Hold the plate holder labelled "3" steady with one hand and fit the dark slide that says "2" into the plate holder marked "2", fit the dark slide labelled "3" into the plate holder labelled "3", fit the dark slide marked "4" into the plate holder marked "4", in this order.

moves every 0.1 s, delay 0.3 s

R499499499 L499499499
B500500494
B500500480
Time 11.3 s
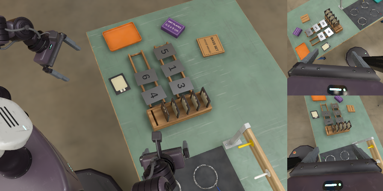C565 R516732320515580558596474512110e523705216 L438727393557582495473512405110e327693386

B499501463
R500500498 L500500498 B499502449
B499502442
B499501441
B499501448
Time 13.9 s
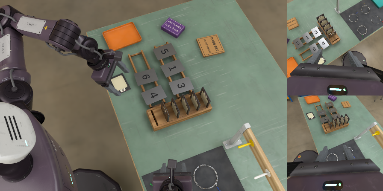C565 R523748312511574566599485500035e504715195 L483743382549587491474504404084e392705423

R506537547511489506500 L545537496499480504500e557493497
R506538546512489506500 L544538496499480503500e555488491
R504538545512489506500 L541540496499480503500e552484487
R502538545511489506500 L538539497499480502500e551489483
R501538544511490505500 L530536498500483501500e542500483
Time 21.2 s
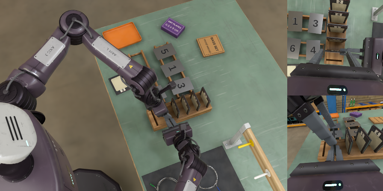C565 R524801373468542585594500535005e511746249 L521790379536592513535500406077e440702413

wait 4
L499497499
L499495499
L499491499
L499486499
L499479499500500500500e500487499
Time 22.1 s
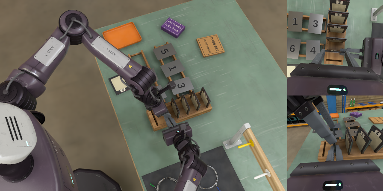C565 R524801373468542585594500535005e511746249 L521790379537592513535499406067e440702413

L499472499e502486498
L499467499e499486499
L499465499
L499466500
L500470500
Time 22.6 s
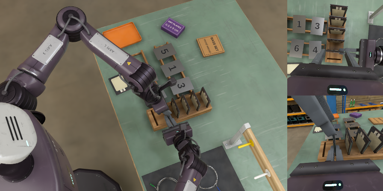C565 R524800373468541585594500535005e511746249 L521780379537592513535500407067e439696413

L505476501
L512482504
L525488509
L537493514
L543496515
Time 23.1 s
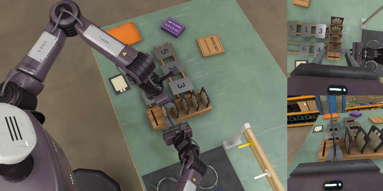C565 R524801373469542585594500535005e511746249 L523764379537592513535499406067e439690412

L543498515
L542499516
L541500516
L539502515
L535504513
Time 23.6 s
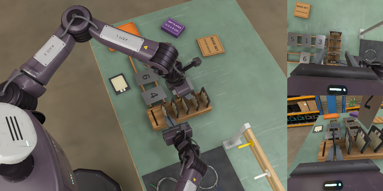C565 R524801373468542585594500535005e511746249 L544761387536592513535499406067e452690403

L527507510
L518509507501501499500
L509508504
L502507501
L498504500
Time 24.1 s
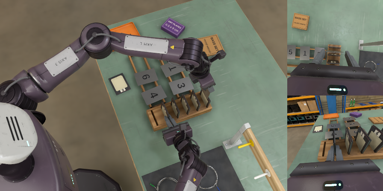C565 R524801373468542585594500535005e511747249 L564764394536592513535499406067e464693389

hold
hold
hold
hold
hold
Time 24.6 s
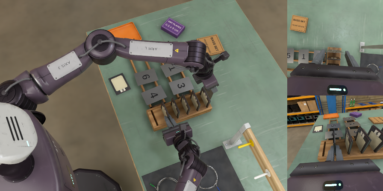C565 R524801373468542585594500535005e511746249 L565767395537592513534500406067e465695388

L497500499
hold
L497499499
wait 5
L498501499
L497504498
L497505498501500500500
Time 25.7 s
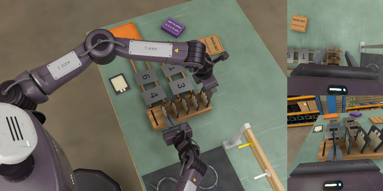C565 R524801373468542585594500535005e511746249 L565767395537592513535500406067e465695389

L499504499
L499504499
L498504499
hold
L497500500
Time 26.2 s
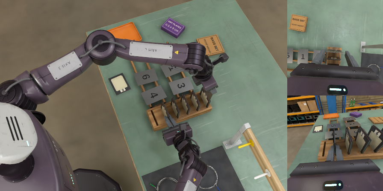C565 R524801373468542585594500535005e511746249 L565769395537592514534500406067e465696388

hold
hold
L498510499
L498520499
L498528499
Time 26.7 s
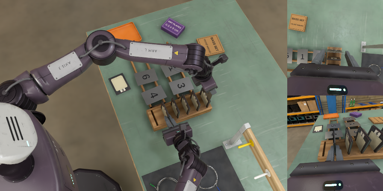C565 R524801373468542585594500535005e511746249 L565770395537592514534500406067e465696389

L498531499
L498530499
L497527499
L498522499
L498516499
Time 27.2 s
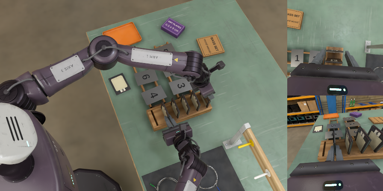C565 R524801373469542585594500535005e511746249 L565784395537592514535501406067e466704388

L497508499
L497502499
hold
hold
L497501499500500501510
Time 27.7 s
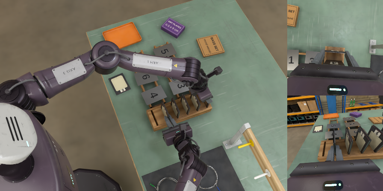C565 R524801373469542585594500535005e511746249 L565791395538592514535501406067e466707387

L497500499
hold
hold
hold
L498499499
hold
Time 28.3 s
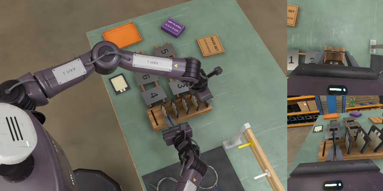C565 R524801373468542585594500535005e511746249 L565791395537592514535501406076e467707387

L497497499500500500505
L497489500
L494481502
L480476507500500498500
L465476514501500496500
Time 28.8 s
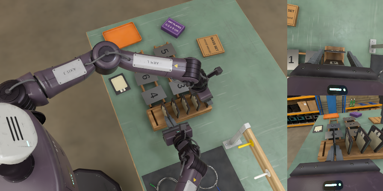C565 R524801373468542585594500535005e511746249 L565790395537592514534501406082e467706387

L455484521502501494500
L452496522502501492500
L453508521502501492500
L456518518503501492500
L464529514503501492500
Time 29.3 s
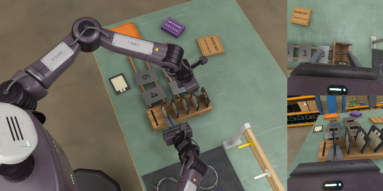C565 R524801373469542585594500535005e511746249 L547781403545588516534500406082e445701410

L474538510503501492500
L485539506502501493500
L494534502502501494500
L499524500502501496500
L500514498
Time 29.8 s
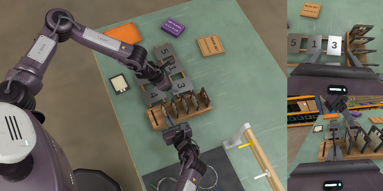C565 R524801373469542585594500535005e511746249 L530798411558579519532500405082e425709420

L499505498500500499500
L499501499
hold
hold
hold
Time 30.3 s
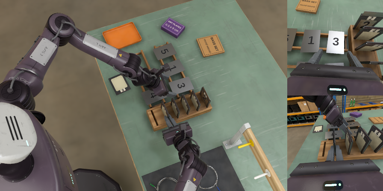C565 R524801373468542585594500535005e511746249 L530805411561577520531500405082e424713419

hold
L500498498
L501498498
hold
hold
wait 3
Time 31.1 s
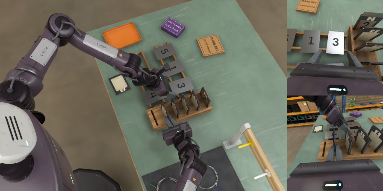C565 R524801373468542585594500535005e511746249 L530805411561577520531500405082e425713419

hold
L500505499500500500496
L499512499
L499516498
L499514498
L499508499
L499502498
hold
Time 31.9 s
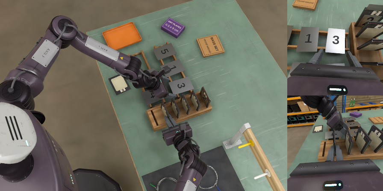C565 R524801373468542585594500535005e511746249 L531811411561577520532500405078e427716418

L499498499501501500480
hold
L499499499500500500500
hold
hold
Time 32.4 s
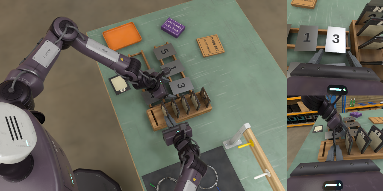C565 R524801373468542585594500535005e511746249 L530812411561577520531500405078e427716418

hold
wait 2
L499494499
L500487499
L500477499
L499470498499498499500
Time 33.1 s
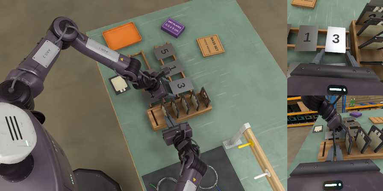C565 R524801373468542585594500535005e511746249 L530812411561577520531500405067e426716418

L500466498494492497500
L499465498488484495500e493491503
L499464497480474491500e491494503
L499464496474466489500e491498503
L499464494470463487500e492499502
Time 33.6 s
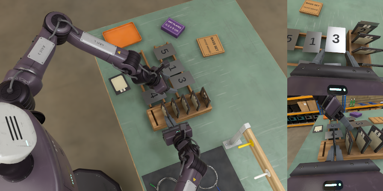C565 R524801373468542585594500535005e511746249 L530796411562576520543489410067e421711421

L499465492469463486500
L498466489469463486500
L496467486469463486500
L495469482468463486500
L495472478468464486500
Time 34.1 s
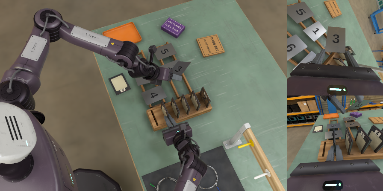C565 R524801373468542585594500535005e511746249 L530776408565572522576439475067e415710422

L495475474468464486500e509501500
L494479471467464485500e511501499
L493484470467465485500
L492488469466465485500
L492493470466466484500
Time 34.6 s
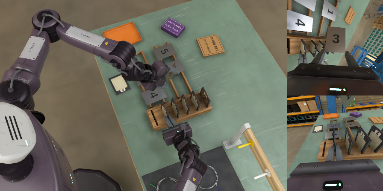C565 R524801373468542585594500535005e511746249 L527762396568569525543435562067e417711422

L493499473467467485500
L495504478472472487500
L496508483478479489500
L497510490486487493500e501507498
L498510496493493497500
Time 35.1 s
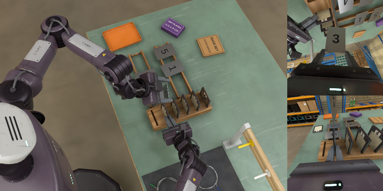C565 R524801373469542585594500535005e511746249 L523760381571565527479484596067e423717419

L499507498
L499505498
L499502499500500500500
hold
L499498499
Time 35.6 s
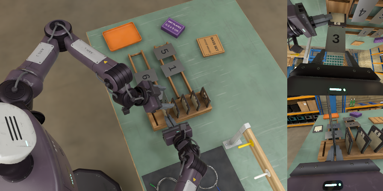C565 R524801373468542585594500535005e511746249 L523765379572564527465499594067e423720419

hold
hold
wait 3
L499501499
L499502499
L499503500500499499500
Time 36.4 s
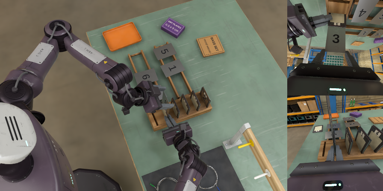C565 R524801373468542585594500535005e511746249 L522765379572564527465499594067e423720419

L500504500
L500504499500500500500
L499504498
hold
hold
